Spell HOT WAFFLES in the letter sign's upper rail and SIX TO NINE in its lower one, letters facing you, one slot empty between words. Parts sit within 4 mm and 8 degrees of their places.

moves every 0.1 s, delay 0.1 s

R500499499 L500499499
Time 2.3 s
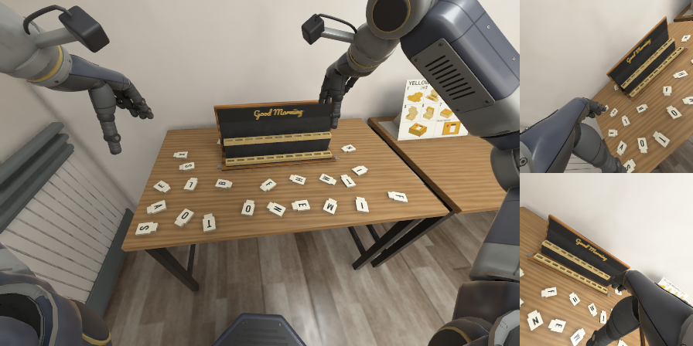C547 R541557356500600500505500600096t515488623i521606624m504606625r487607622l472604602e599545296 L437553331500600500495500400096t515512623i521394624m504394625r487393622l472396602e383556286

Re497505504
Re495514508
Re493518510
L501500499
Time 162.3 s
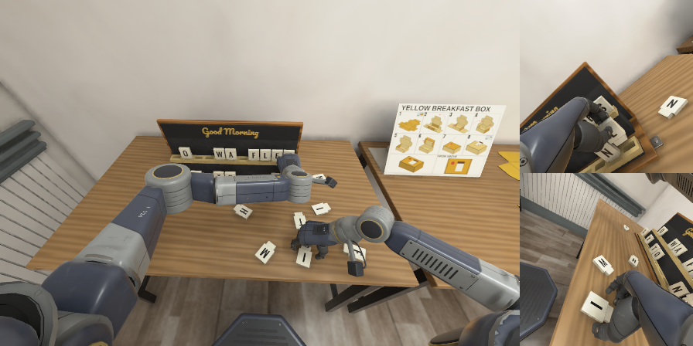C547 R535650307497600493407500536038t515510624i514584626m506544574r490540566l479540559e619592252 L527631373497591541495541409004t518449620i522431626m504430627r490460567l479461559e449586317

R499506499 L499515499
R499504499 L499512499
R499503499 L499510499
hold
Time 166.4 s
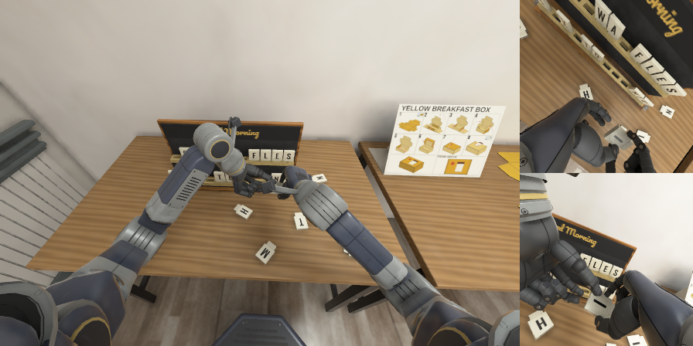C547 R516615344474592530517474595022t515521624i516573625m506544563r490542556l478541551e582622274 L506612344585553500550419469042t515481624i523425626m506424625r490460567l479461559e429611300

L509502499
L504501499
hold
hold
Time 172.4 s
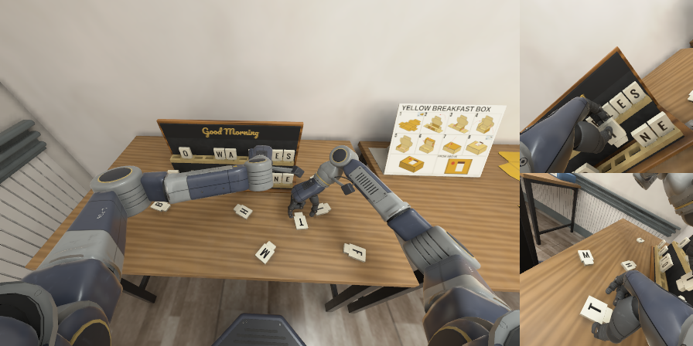C547 R536646338501597476400500492038t515510624i515583625m506543574r490540566l479539559e593603287 L505622374501592539492539408004t518450620i522431626m504431626r490460567l479461559e424584314

R500510499500499499500 L499521500503502500500
R500510499 L499523500e500510496
R500509499 L499522500e501509497
R500508498 L500518499e501509497
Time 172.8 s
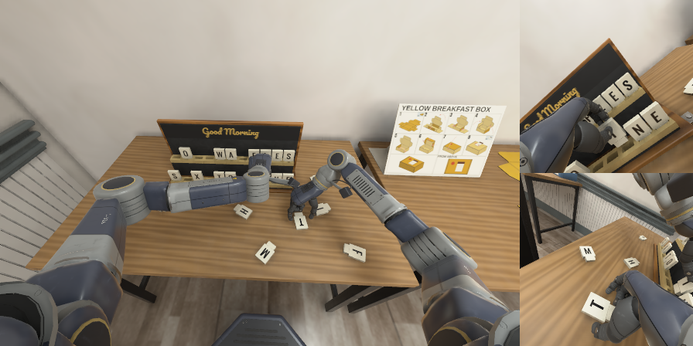C547 R536651338502597475400500491038t515510624i515583625m506543574r490540566l479539559e593605287 L504632375502591541491541409004t518450620i522431626m504431626r490460567l479461559e423589312

R499506498 L500514499e501506498
R500504499 L500512499
R500502499 L499510499
L499505499
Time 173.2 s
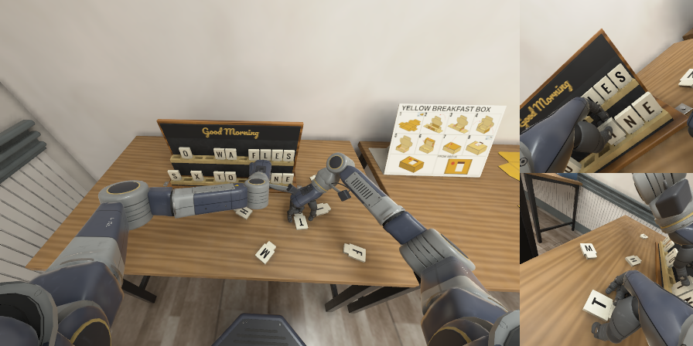C547 R536653338502597476400500491038t515510624i515583625m506543574r490540566l479539559e592605287 L504638375502591542491542410004t518450620i522431626m504431626r490460567l479461559e424591312

hold
hold
Rt499509500i500492500 Lt499500500i499502500m500501500
Rt499512500i500488500 Lt500501500i500501500m500501500
Rt500511500 L499498499t500501500i500499500m500499500
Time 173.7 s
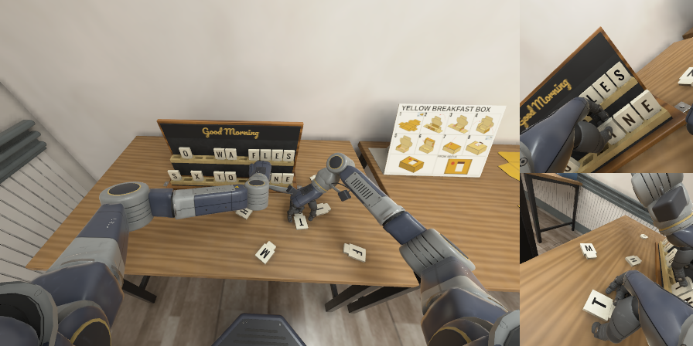C547 R536653338502597476400500491032t515514624i515580626m506543574r490540566l479539559e592605287 L504638375502591542491542410006t518451620i522430626m504430626r490460567l479461559e424592312

Ri501494499 L499497499t500502500i500498500m500497500
Rt501512498i502489498m500500497r500500497l500500498 L500491500t500503500i500496500m500496500
R499501499t501517496i502484496 L500485499t499515502i500493500m500493500
Rm500500497r500500497l501500497 L500482499t498523503i501492499m501492499
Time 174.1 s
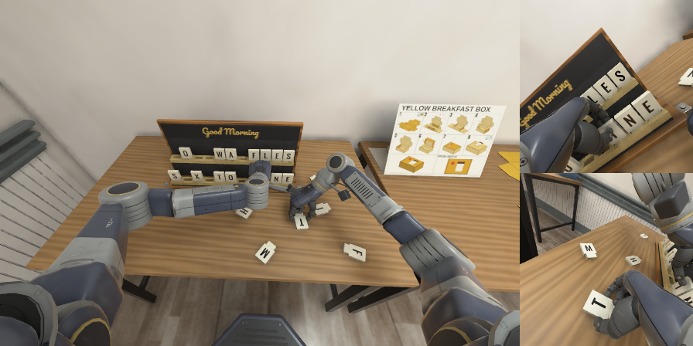C547 R536653338503597476400501491023t516520624i515573625m506543572r490540564l479539558e592605287 L504635375502591541491541409013t518455621i522427626m504427626r490460567l479461559e424590312

Rt501518496i502484496m500500497r500500497 L499483499500500499500t498521503i501497499m502496499e498491503
R499500499m500500497l501501498 L499488499498498498500t498514502i501502500m502501500
R499498499i502484497m500500497r500500497l500500498 L499493499496496497500t499508501i501503500m501504500
R500491499m500500497l500500498 L499496499494494494500m500503500
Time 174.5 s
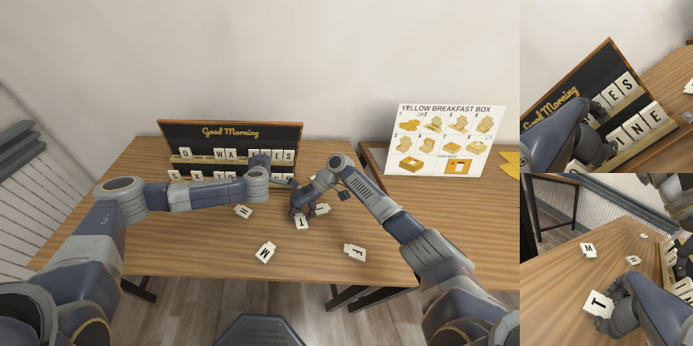C547 R536653338503597476400501491022t516521624i516572625m506543568r490540561l479540555e592605287 L504629375503592539494540408040t516478624i523423626m506423625r490460567l479461559e424588313

R500483499500501501500t500512498i500489498m500500497r500501497l500500498 L497497499491491492500
R498478500500503501500t500507499i500493499m500500497l500501498 L496496498488488490500
R496477500500506501500m500501498 L496495497486486488500
R493480501500510502500r500501499l500501499 L495494497484483486500e506502501
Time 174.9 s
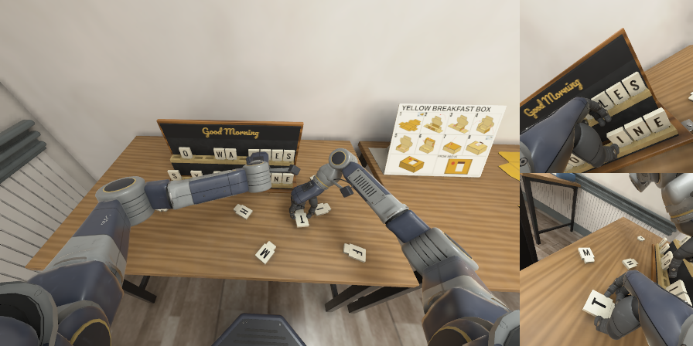C547 R536645338501597476400500495023t515521624i515573625m506543564r490541558l479540552e594604287 L503628374511596526513524404041t516481624i523425625m506425625r490460567l479461559e425590313

R491483502499514502500l500501499 L494493496482482485500e506500502
R489483503498518503500 L493492495480481484500e504503500
R487482504498522504500r499501499 L491491494480480483500e503502500
R485479505499527504500 L491490492480481483500
